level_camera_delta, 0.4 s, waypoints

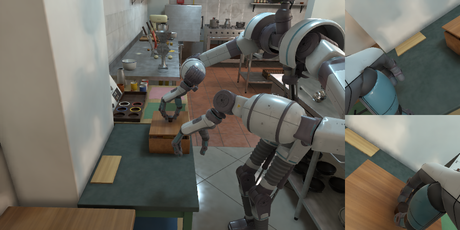R 4 582 1222, 0 100 -1, -100 0 1, 23, tips 22 38 153, 30 81 154, 6 82 154. L 88 562 862, 0 100 1, 100 0 -1, 70, tips 21 -13 154, 30 -103 155, 6 -103 155. Camera 727, 1 43 90, 100 -2 0

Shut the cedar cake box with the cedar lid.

R500503500500500499486t501516495i499490497m501494498 L500500500500500500501t500501500i500500500m500500500
